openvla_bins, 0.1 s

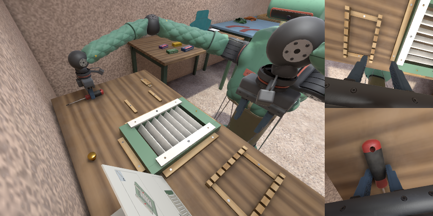R -403 -73 839, -2 75 67, 60 55 -59, 31. L 239 37 410, -3 74 67, -61 -54 58, 51. Camera 532, 3 -75 -67

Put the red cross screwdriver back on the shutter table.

128 128 128 128 128 128 127 128 128 128 128 128 128 117
